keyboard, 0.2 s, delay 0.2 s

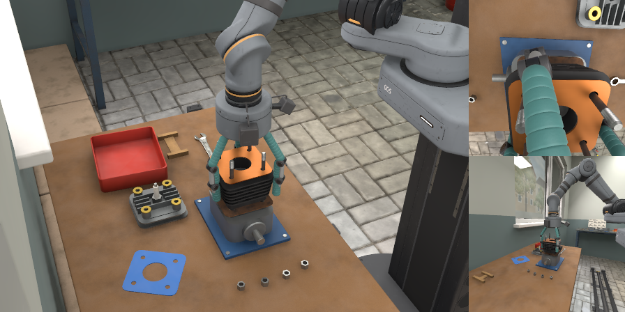R 17 751 894, 1 100 1, -92 1 38, 117. Base. Camera 852, 0 61 80, 100 0 0

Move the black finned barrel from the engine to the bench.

> r4 w1 x10
